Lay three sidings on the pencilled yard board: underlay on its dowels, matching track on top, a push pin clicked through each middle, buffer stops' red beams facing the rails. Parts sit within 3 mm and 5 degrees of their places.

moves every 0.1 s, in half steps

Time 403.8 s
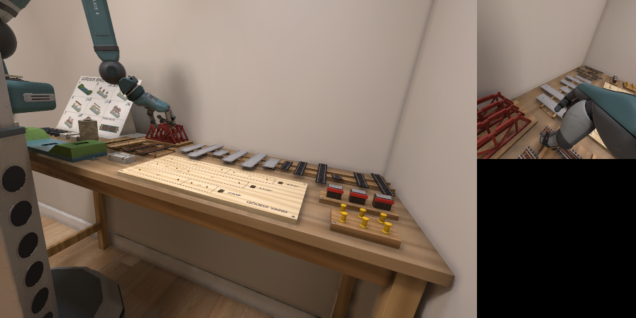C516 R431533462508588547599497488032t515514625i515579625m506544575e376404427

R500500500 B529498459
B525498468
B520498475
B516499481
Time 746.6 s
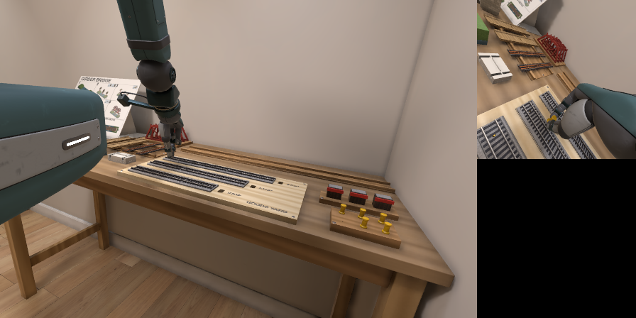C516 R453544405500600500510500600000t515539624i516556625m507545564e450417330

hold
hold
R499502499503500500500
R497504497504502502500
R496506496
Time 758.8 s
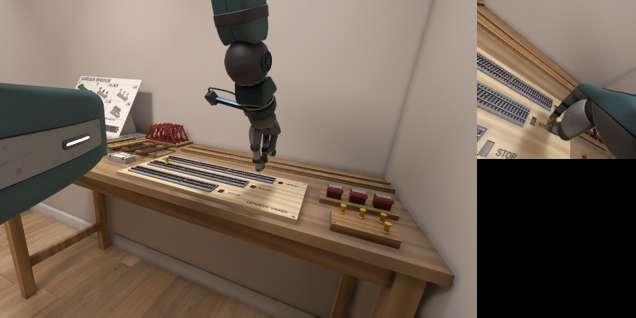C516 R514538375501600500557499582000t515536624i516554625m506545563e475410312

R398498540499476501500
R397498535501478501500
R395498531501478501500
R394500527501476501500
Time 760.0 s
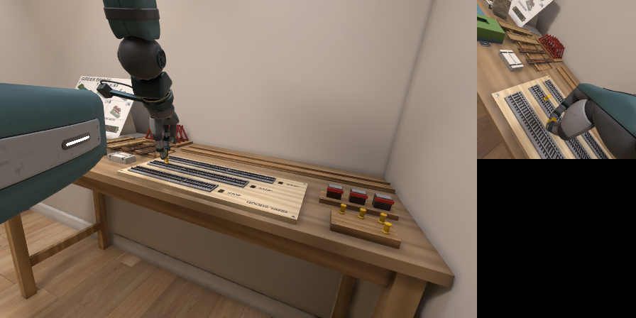C516 R455540385501600500512500599000t515536624i516554625m506545563e450408319

R487530501
R494522500
R497512500
R499504499
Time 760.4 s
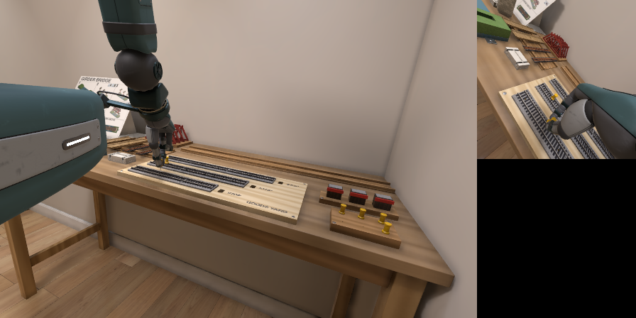C516 R453545386500600500511500599000t516536624i516554625m506545563e450411323

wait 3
R500500500
hold
hold
R494504500501500501500
R490506501
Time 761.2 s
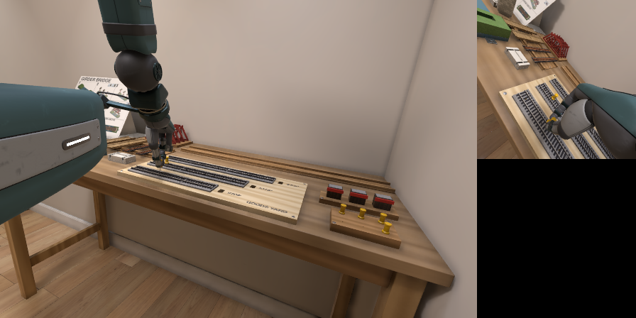C516 R453545386500600500511500599000t516536624i516554625m506545563e450411323

R490506501
R493504501
R497504500
R499506499
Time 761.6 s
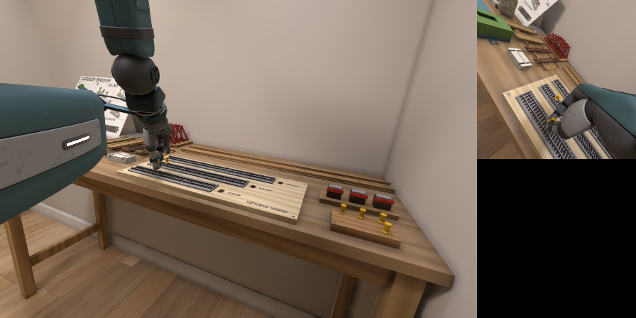C516 R451546386499600500511500599000t516536624i516554625m506545563e449412324

R500510500
R500514500
R500516500
R499516499
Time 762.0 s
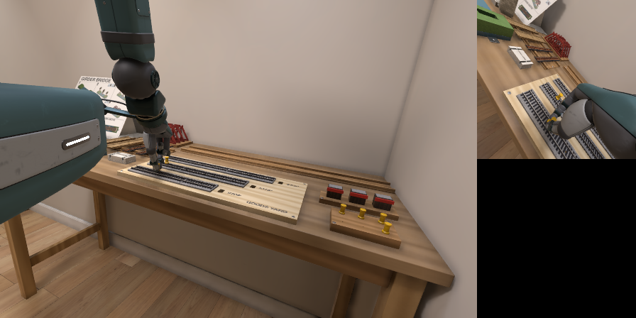C516 R451548386499600501511500599000t516536624i516554625m506545563e449413326

R499512499500500500500
R500508497
R501502499
R501496499
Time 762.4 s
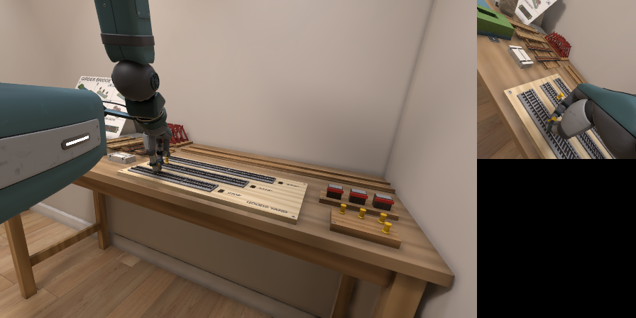C516 R451549386499600501511499599000t516536624i516554625m506545563e449414326

R500496497
Rt501513495i502489496
R500498500
R500498500
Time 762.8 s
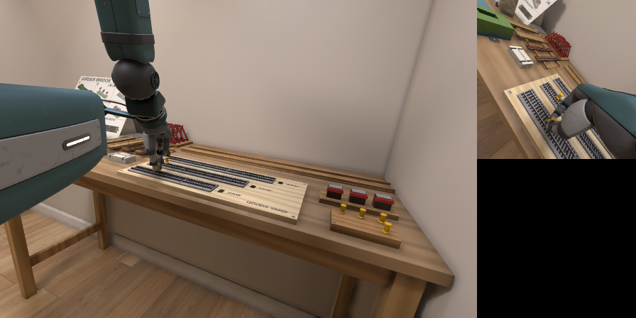C516 R451548386499600501511500599000t516537624i516555625m506545563e449413326

hold
hold
Rt501506498i501494498
Rt500500501i500499500
Rt500498500i500502500
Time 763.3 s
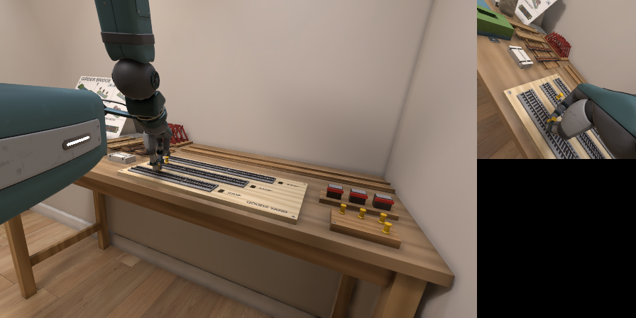C516 R451548386499600501511500599000t516535625i516556626m506545563e449413326

Rt500496500i499504500
Rt500495499i499507499m500500502
Rt500495500i499507500m500501504
Rt500498500i500504500m500499505
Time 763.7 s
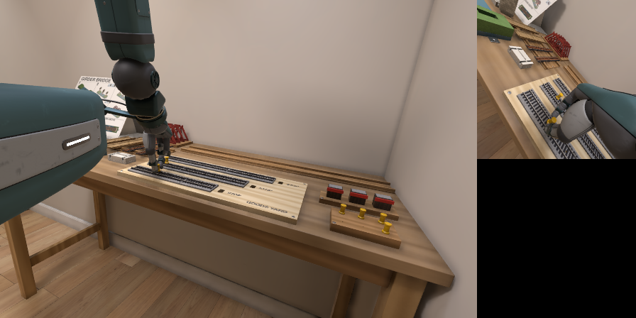C516 R451548386499600501511500599008t516531624i515562625m506545565e449413325

Rm500498507
Rm500499506
Rm500501504
Rt499500500i499500500m500500502
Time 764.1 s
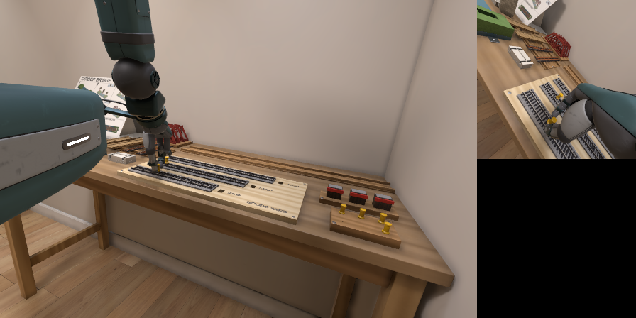C516 R451548386499600501511500599008t516531624i516563625m506544572e449413325

Rm500500502
hold
R500492500m500500502
R500480500
R511468500500502500500
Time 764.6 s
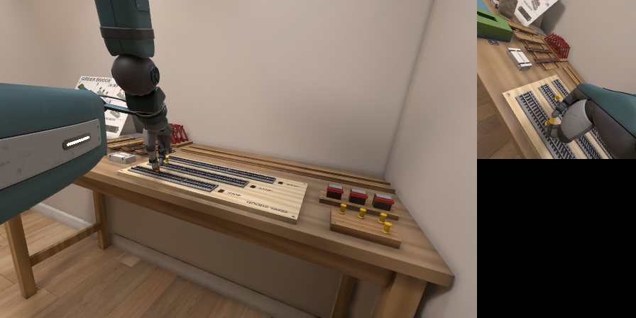C516 R451545386499600501511500599008t515531624i515563625m507544574e449412324

R534464501500508500500
R562470505500514500500
R586484505500520500500
R602494501500524500500
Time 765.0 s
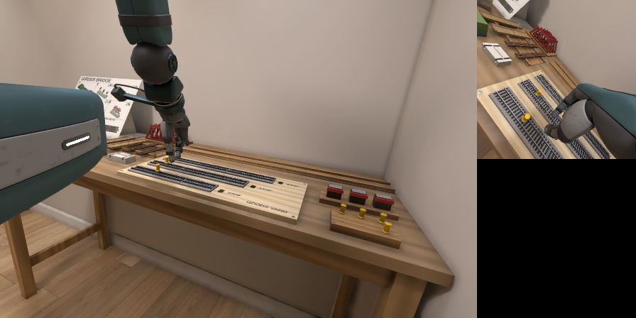C516 R464541387499600501522500598008t515531624i515563625m507544574e453409320

R609498497500524500500
R609498492500524500500
R610498486500524500500
R608498482501524499500
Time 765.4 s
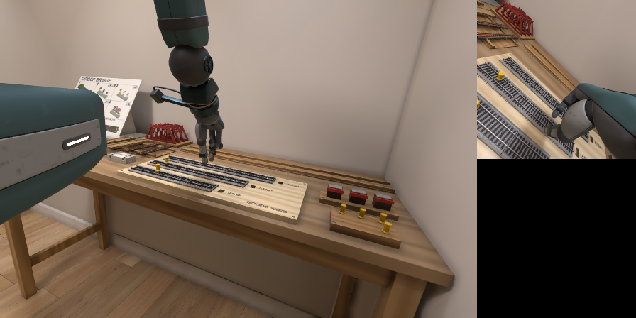C516 R486540385499600501539500592008t515531624i515563625m507544574e463410318

R607498477500522497500
R606498473499522499500
R605500466499522499500
R603500462500524500500
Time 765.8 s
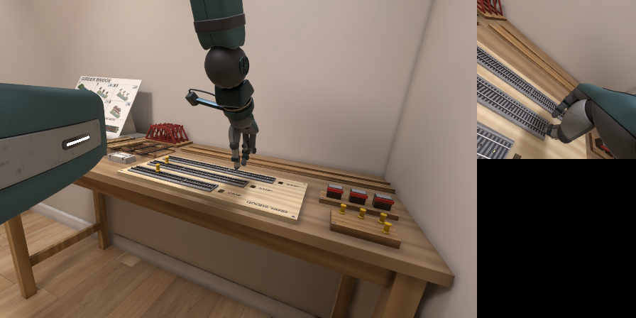C516 R507540380499600501553500585008t515531624i515563625m507544574e471411316

R602498457500522500500
R600498455499522499500
R598498450500522497500
R596498447501522499500
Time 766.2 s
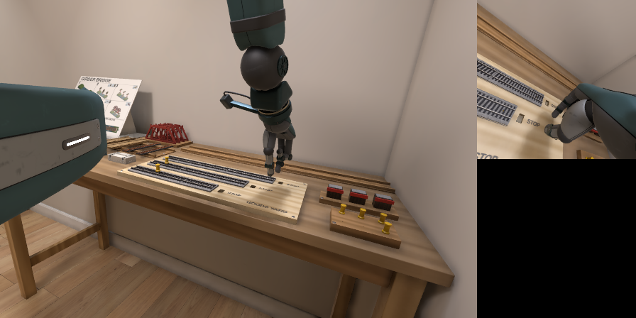C516 R527540371500600501566500575008t515531624i515563625m507544574e480412312

R593498444500522500500
R590500439499522499500
R589500434499522499500
R586498431499522499500
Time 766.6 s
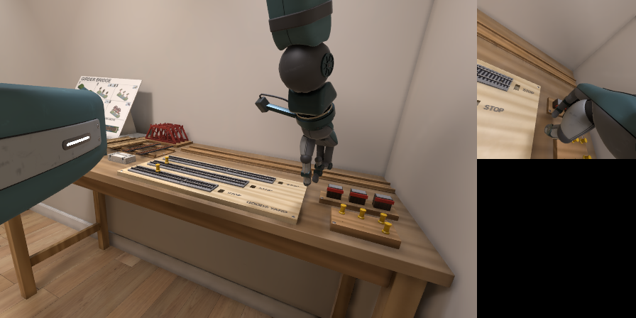C516 R545540359500600501577500564008t515531624i515563625m507544574e487413306

R582498430499522499500
R578498425499520499500
R577500421499520499500
R571498421500520500500
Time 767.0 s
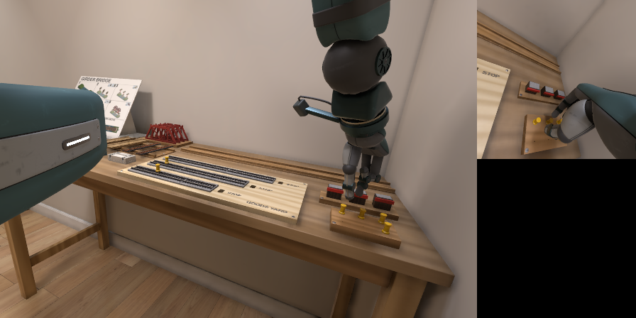C516 R560539344500600500585500552008t515531624i515563625m507544574e494415300

R562498426500520500500
R551498437500516500500
R537500452499510499500
R523500468499506499500
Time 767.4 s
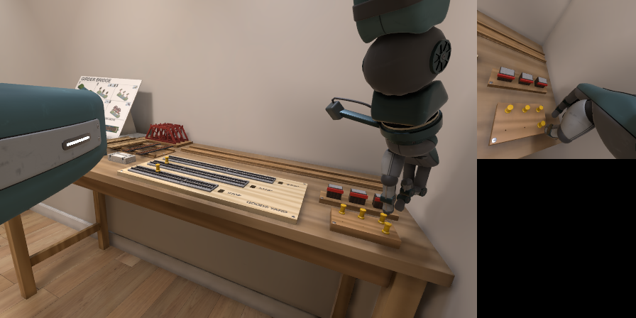C516 R570539333500600500590500543008t515531624i515563625m507544574e498416295

R511500482
hold
hold
R500500500
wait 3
R498516510500498500500
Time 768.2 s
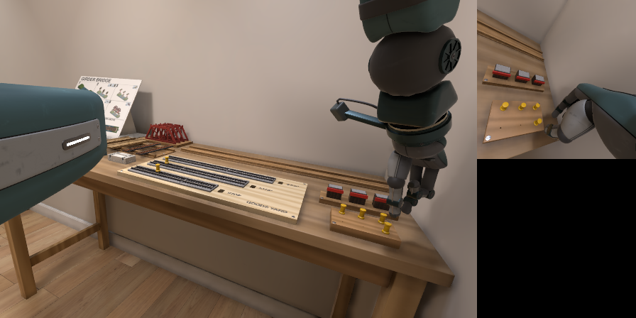C516 R570539331500600500591500542008t515531624i515563625m507544574e498416294

R496534520
R498542518500498500500
R498536510500498500500
R497526503
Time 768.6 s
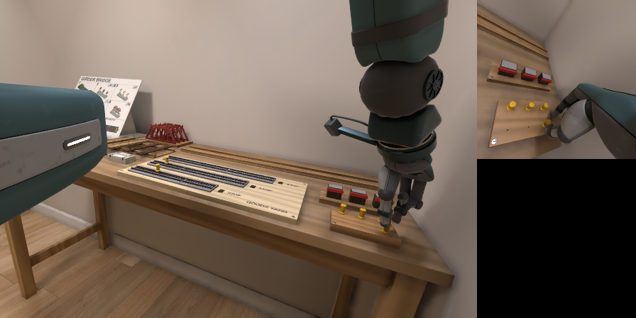C516 R570546334500600500590500544008t515531624i515563625m507544574e502420297

R499518501
R501512501
R500508500
hold
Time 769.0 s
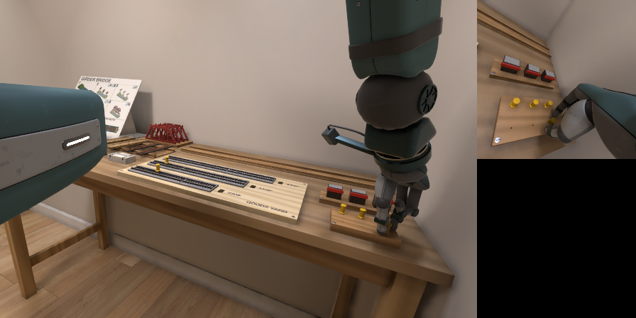C516 R570549335500600500590500544008t515531624i515563625m507544574e503422298

hold
R500500500t500504500i500495500
hold
Rt500504500i501494500
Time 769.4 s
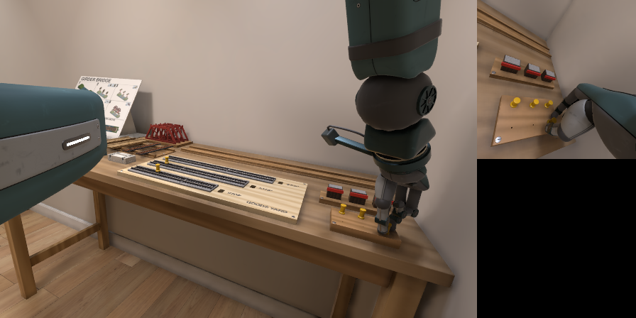C516 R570550335500600500590500544003t515534624i516559626m507544574e503423298

Rt500504500i501494500
Ri501494500
Rt500504500i501494500
Rt500503499i500496498
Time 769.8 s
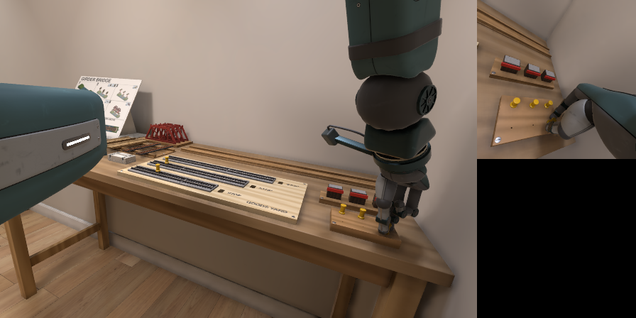C516 R570549335500600500590500544000t515535625i516555627m507544574e503422298

Rt501508497i501492496m500500497
Rt502513495i502488494
Rm500500497
Ri502488495m500500497
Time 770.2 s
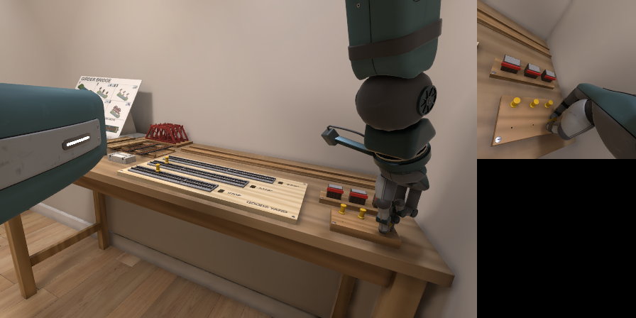C516 R570550335500600500590500544000t515537624i516555625m507544571e503423298

Rm500500497
Rm500500497
hold
Rm500500497
hold
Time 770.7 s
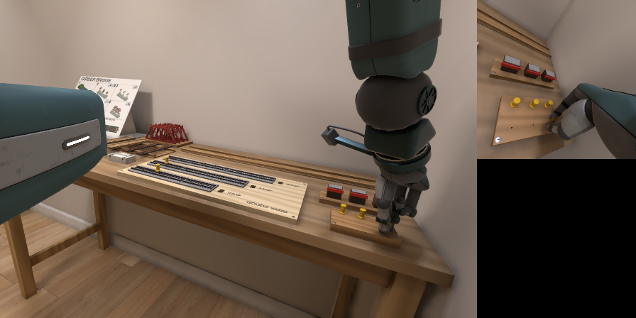C516 R570550335500600500590500544000t515537624i516555625m507544567e503423298

R500494500
R500486500i502488496m500500497
R500474500
R499466501
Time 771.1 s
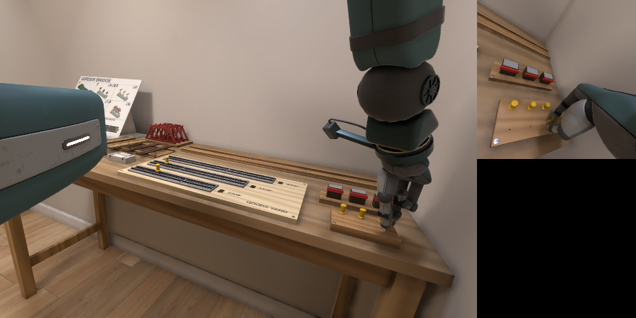C516 R570546335500600500590500544000t515537624i516555625m507544564e502421297

R491456517500496500500i502487495m500501498
R480456537500492500500
R466468564500486500500
R453486584500480500500
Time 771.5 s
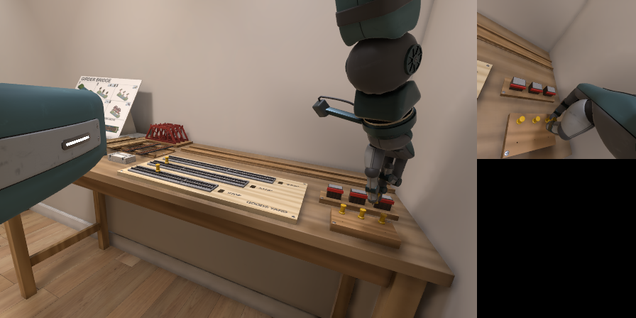C516 R565538344500600500586500551000t515537624i516555625m507545563e496416298

R442498594500478500500
R437500594500478500500
R433500592500478500500
R430500589500478500500
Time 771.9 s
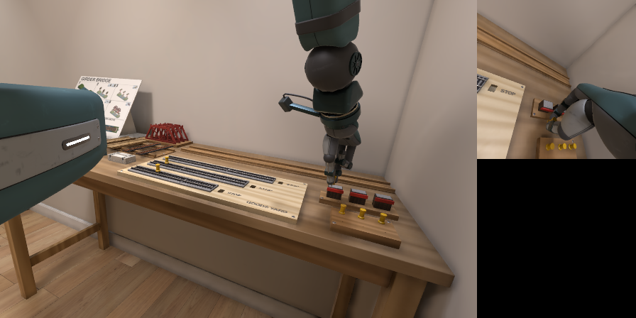C516 R552538363500600500577500564000t515537624i516555625m507545563e491416306

R426500588500478500500
R423498585501478501500
R420498582501478501500
R416498577500478500500
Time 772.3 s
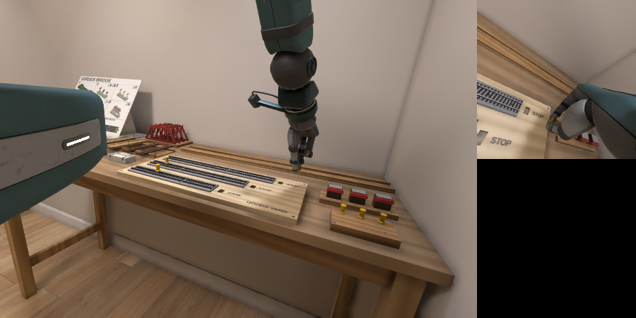C516 R537538379500600500566500575000t515537624i516555625m507545563e485417313

R413500574500478500500
R411500571501478501500
R407500567501480501500
R405498563501478501500
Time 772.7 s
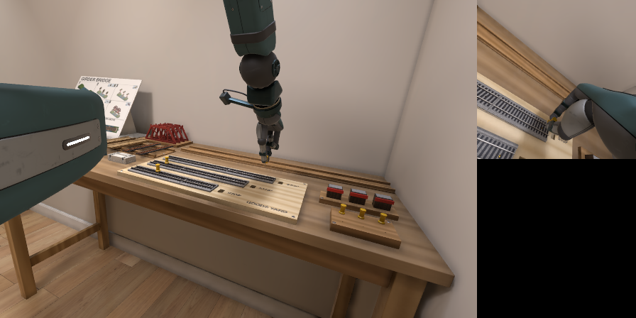C516 R519538393500600500554500584000t515537624i516555625m507545563e478417319

R403498560500478500500
R400498557500478500500
R399500553501478501500
R396500547501478501500
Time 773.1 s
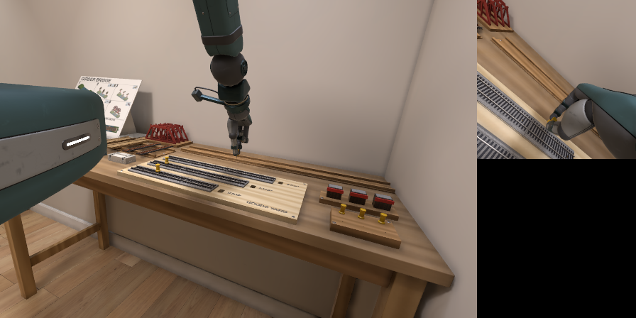C516 R499538404500600500540500592000t515537624i516555625m507545563e470417324

R395498542501478501500
R394498538500480500500
R398502534500480500500
R408508527500482500500
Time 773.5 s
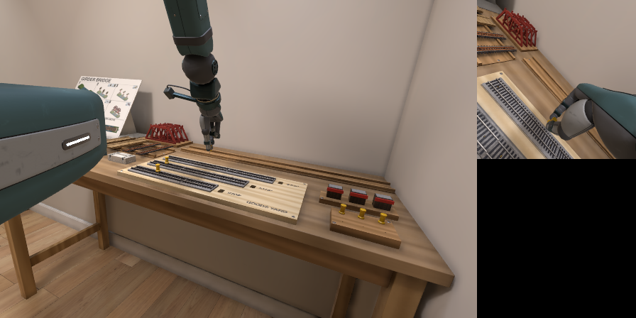C516 R479538412501600500525500597000t515537624i516555625m507545563e461418328

R437520517501488501500
R467530509
R487530504
R494522503500498500500
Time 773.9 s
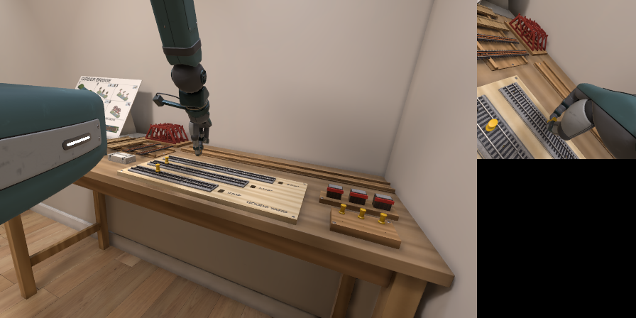C516 R473544414500600500522500598000t515537624i516555625m507545563e458421332

R497510500
R499504499500500500500
hold
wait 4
R499500501501500499500
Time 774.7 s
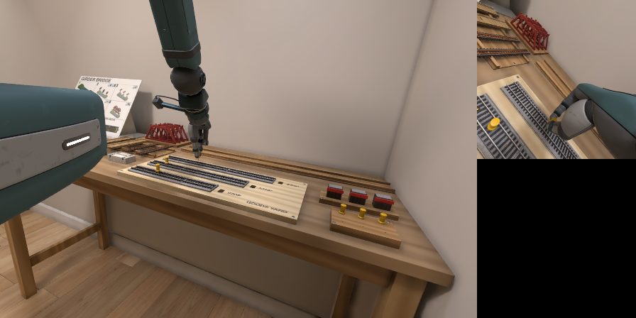C516 R472545413500600500522500598000t515537624i516555625m507545563e458422333

R497502500503500500500
R494504500504500499500
R494504500504498499500
R494504500504498499500
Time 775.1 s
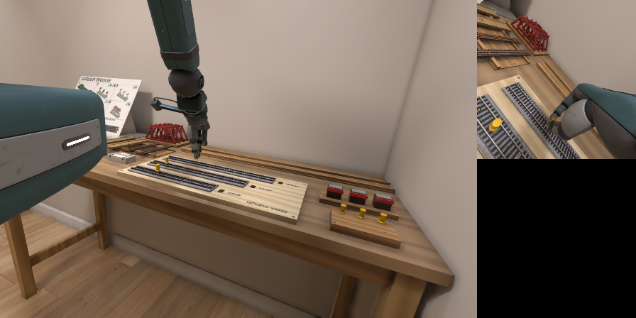C516 R472545414501600503521497598000t515537624i516555625m507545563e458422333

R494504500506500500500
R494504500506500500500
hold
R499502501
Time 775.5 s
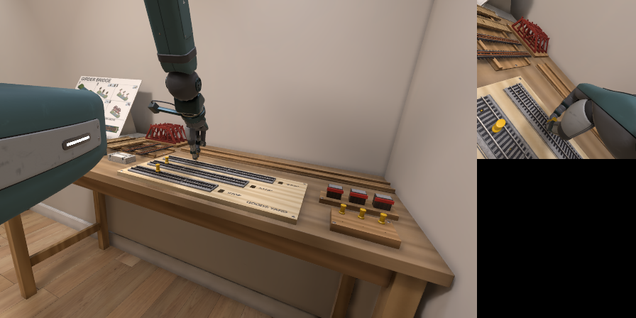C516 R471546414501600506521494598000t515537624i516555625m507545563e458423333

R499504501
R500508500
R500512500
R501516499
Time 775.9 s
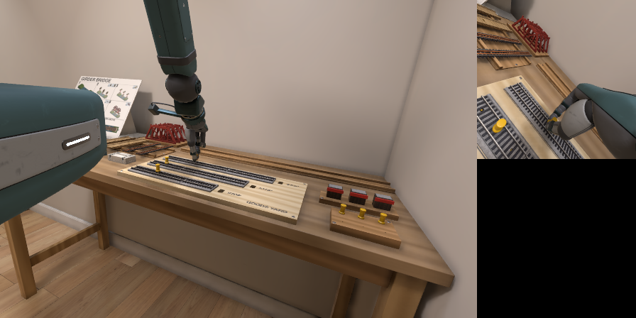C516 R470547414501600506521494598000t515537624i516555625m507545563e458424334

R500518497
hold
hold
R499502499
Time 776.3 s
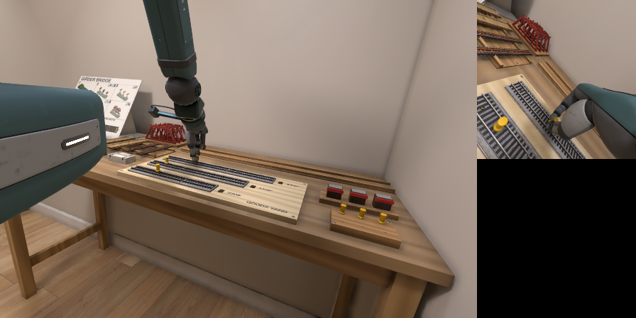C516 R470549414501600506521494598000t515537623i516554625m507545563e458424335

R500496500
R500496500
Rt502509497i502490496
Rt501505499i501493498
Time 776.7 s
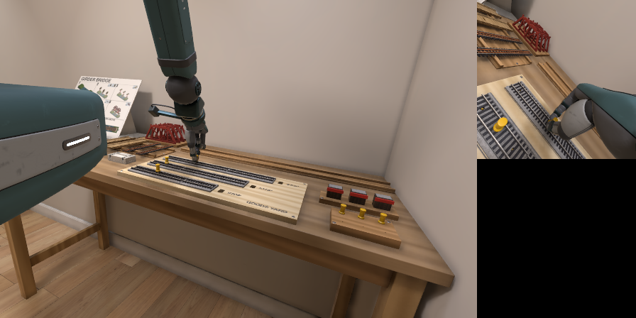C516 R470548414501600506521494598000t515537624i516554625m507545563e458424334

Rt501504499i501495498m500499501
hold
Rm500499502
hold
hold
